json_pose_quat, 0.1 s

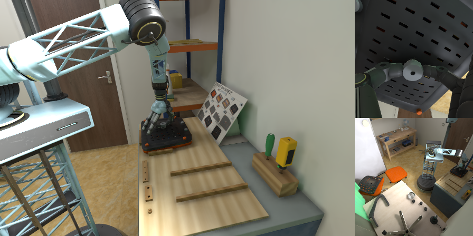R 84 663 78, 0 -2 -100, -22 -97 2, 30, tips 0 -30 157, 30 116 164, 0 24 159, -30 118 163. Base. Camera 798 -8 588, -60 68 -43, 77 64 -5
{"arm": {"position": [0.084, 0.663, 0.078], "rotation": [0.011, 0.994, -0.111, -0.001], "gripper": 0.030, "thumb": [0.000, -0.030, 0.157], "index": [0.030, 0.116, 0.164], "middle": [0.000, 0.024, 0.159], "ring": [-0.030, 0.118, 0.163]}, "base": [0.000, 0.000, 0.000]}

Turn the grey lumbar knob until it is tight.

{"arm": {"position": [0.083, 0.663, 0.079], "rotation": [0.011, 0.972, -0.236, -0.002], "gripper": 0.015, "thumb": [0.000, -0.016, 0.152], "index": [0.030, 0.109, 0.169], "middle": [0.000, 0.004, 0.150], "ring": [-0.030, 0.110, 0.169]}}
